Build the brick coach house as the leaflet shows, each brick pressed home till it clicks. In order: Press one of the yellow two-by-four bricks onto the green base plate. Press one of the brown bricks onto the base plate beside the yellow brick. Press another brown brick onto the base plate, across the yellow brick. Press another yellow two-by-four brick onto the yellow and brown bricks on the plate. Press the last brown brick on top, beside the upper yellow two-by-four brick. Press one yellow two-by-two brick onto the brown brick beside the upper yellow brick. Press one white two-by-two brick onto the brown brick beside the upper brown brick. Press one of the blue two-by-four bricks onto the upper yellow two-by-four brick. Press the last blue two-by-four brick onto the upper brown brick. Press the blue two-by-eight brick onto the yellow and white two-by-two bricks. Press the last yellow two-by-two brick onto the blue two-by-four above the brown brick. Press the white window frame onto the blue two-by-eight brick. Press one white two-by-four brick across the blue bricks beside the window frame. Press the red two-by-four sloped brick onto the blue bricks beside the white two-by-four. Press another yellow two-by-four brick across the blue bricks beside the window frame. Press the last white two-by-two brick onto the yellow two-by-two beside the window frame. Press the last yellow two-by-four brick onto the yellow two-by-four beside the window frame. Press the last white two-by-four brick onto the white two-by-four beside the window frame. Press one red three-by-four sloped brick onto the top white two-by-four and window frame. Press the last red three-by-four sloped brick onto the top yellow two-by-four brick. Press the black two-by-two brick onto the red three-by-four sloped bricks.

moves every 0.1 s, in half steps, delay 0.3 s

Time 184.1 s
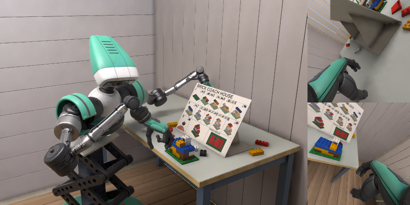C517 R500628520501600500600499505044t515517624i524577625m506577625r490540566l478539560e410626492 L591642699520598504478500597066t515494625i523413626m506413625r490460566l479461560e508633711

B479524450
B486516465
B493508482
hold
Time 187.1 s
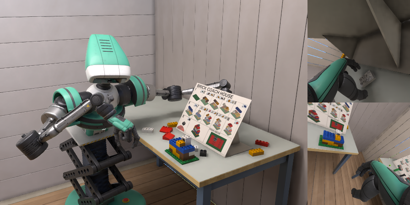C517 R469628525501600500598499479044t515517624i524577625m506577625r490540566l478539560e375626521 L606653644520598496522500598066t515494625i523413626m506413625r490460566l479461560e533624702

L501536498t500490500i500511500m500512500
L500524500t500490500i500512500m500512500
L500514500t500490500i500513500m500512500
Lt500490500i500506500m500505500
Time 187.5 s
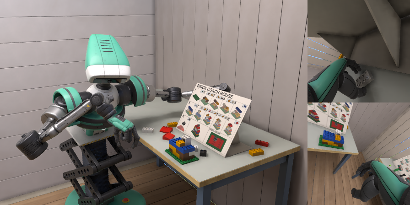C517 R469628525501600500598499479044t515517624i524577625m506577625r490540566l478539560e375626521 L606659643520598495523501597046t515484625i523423626m506424625r490460566l479461560e532627702

Lt501500500i500504500m500500499
Lt502485496i499508497m500507497r500500499l500500499
Lt503470490i498516495m499515494r500500497l500500497
Lt505459482i497521492m499520491
Lr500500497
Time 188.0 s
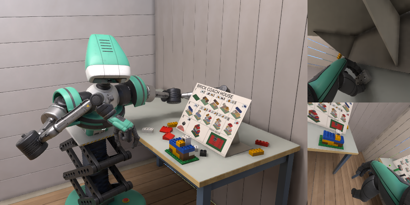C517 R469628525501600500598499479044t515517624i524577625m506577625r490540566l478539560e375626521 L606661643520598495523501597029t515477625i524433626m506433626r490460566l479461560e532629702

Lt505459482i498522492m499520492r500500497l501500498
L500496500m499520491l501499498
L500488500t504462484m499520492r500500497l501499498
L500474500t504465485i496519493m498518492r500500497l500500498
